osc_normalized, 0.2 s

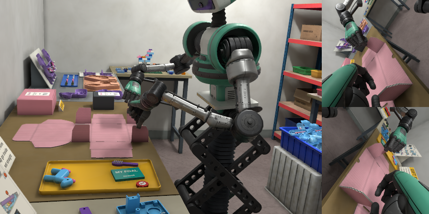R 391 -132 68, 35 14 -93, 0 99 15, 5, tips 17 33 104, 18 63 108, 6 43 74, -10 40 66, -22 39 60. L 387 130 70, 33 -15 -93, 0 99 -16, 4, tips 17 -34 104, 18 -62 108, 6 -43 75, -10 -40 66, -21 -39 59. Base. Camera 546 1434 495, -18 -95 -25, -98 17 6

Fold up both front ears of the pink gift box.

[0.000, 0.165, 0.003, 0.000, 0.000, 0.000, 0.93, 0.000, 0.000, 0.000, 0.000, 0.000, 0.000, 0.000, 0.000, 0.000, 0.000, 0.000, 0.000, 0.000, 0.000, 0.000, 0.001, -0.166, 0.004, 0.000, 0.000, 0.000, 0.94, 0.003, -0.003, 0.006, 0.000, 0.000, 0.000, 0.000, 0.000, 0.000, 0.000, 0.000, 0.000, 0.000, 0.000, 0.000, 0.000, 0.000, 0.000]
